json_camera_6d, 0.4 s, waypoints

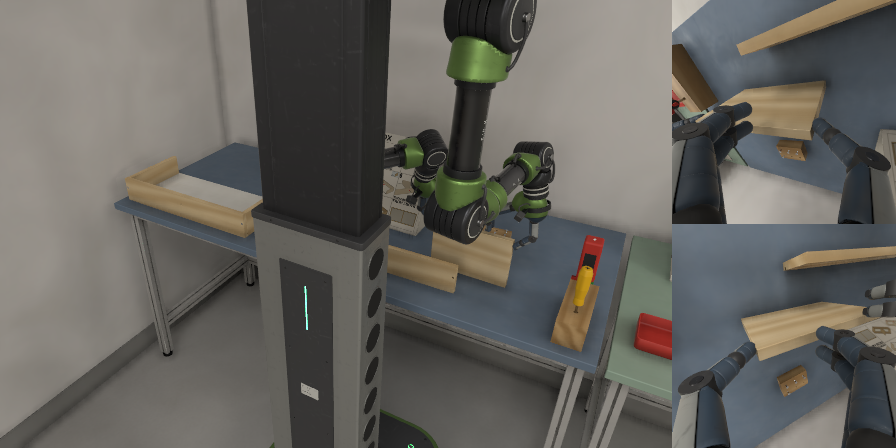R 447 30 1423, -36 66 66, -76 -62 21, 65, tips 0 -39 146, 12 43 147, -12 43 147. L 294 -6 1494, 41 85 34, -56 -6 83, 66, tips 0 40 146, 12 -43 147, -12 -43 147. Base. Camera 905, -1 -86 -50
{"right": {"position": [0.447, 0.030, 1.423], "rotation": [-0.543, 0.427, -0.723, -0.760, -0.616, 0.207], "gripper": 0.065, "thumb": [0.000, -0.039, 0.146], "index": [0.012, 0.043, 0.147], "middle": [-0.012, 0.043, 0.147]}, "left": {"position": [0.294, -0.006, 1.494], "rotation": [-0.722, 0.530, -0.445, -0.557, -0.063, 0.828], "gripper": 0.066, "thumb": [0.000, 0.040, 0.146], "index": [0.012, -0.043, 0.147], "middle": [-0.012, -0.043, 0.147]}, "base": [0.000, 0.000, 0.000]}

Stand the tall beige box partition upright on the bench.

{"right": {"position": [0.452, 0.030, 1.419], "rotation": [-0.542, 0.426, -0.724, -0.757, -0.622, 0.201], "gripper": 0.062, "thumb": [0.000, -0.036, 0.146], "index": [0.012, 0.043, 0.147], "middle": [-0.012, 0.043, 0.147]}, "left": {"position": [0.289, -0.010, 1.495], "rotation": [-0.723, 0.531, -0.443, -0.550, -0.053, 0.833], "gripper": 0.062, "thumb": [0.000, 0.037, 0.146], "index": [0.012, -0.043, 0.147], "middle": [-0.012, -0.043, 0.147]}, "base": [0.000, 0.000, 0.000]}
